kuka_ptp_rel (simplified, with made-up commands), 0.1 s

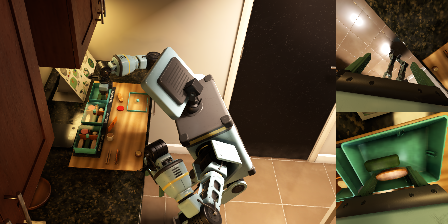R joints 118 69 -86 89 -90 94 32, 513 -475 29, 0 0 -100, -21 -98 0, 80. L joints 143 69 -77 125 120 -113 83, 343 318 208, 0 0 -100, 35 -94 0, 110. Torso joints 394. Base. Camera 518 1207 1446, -17 -72 -67, -98 18 6

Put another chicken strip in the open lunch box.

R: PTP_REL {A1 -0.03, A2 0.12, A3 0.07, A4 0.01, A5 0.15, A6 -0.12, A7 -0.09}
R: GRIP(86.3)
